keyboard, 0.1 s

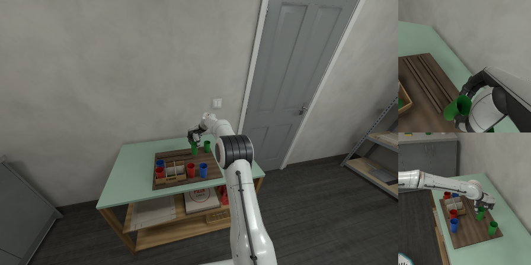R -35 623 815, 0 100 0, -56 0 83, 46, tips 21 33 176, 34 100 177, 9 101 177, -13 57 86, -30 57 77. Camera 770, 0 54 84, 100 0 0

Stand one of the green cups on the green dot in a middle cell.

> a11 r12 s15 e2 x15 ring 0 0 -1 little 0 1 -1
